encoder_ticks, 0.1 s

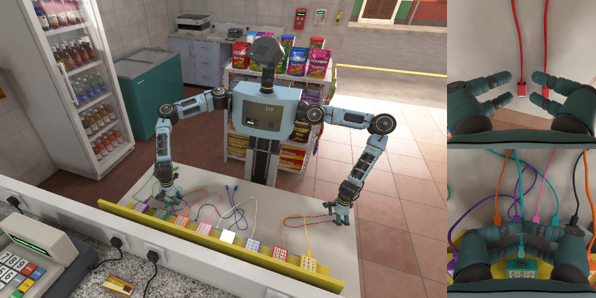R joints 78 54 -99 83 85 -70 -60, 510 -322 103, 0 0 -100, -1 100 0, 0, tips 19 -4 107, 19 6 107, -19 11 106, -19 -11 106. L joints 28 96 -80 113 70 -40 49, 255 450 18, 0 0 -100, -93 -37 0, 25, tips 19 21 109, 19 -21 109, -19 -20 109, -19 20 109. Torso joints 784. Base. Camera 1134 184 1013, -75 -28 -61, -35 94 0
2933,2667,919,2997,3011,1251,1363,0,19,-4,107,19,6,107,-19,11,106,-19,-11,106,2363,3145,1136,3337,2844,1590,2602,25,19,21,109,19,-21,109,-19,-20,109,-19,20,109,784,0,0,2048

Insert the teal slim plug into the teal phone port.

2948,2636,901,2951,3031,1262,1345,0,19,10,94,19,-14,84,-19,-10,86,-19,10,86,2363,3146,1136,3338,2846,1589,2601,26,19,21,109,19,-21,109,-19,-20,109,-19,20,109,783,0,0,2048
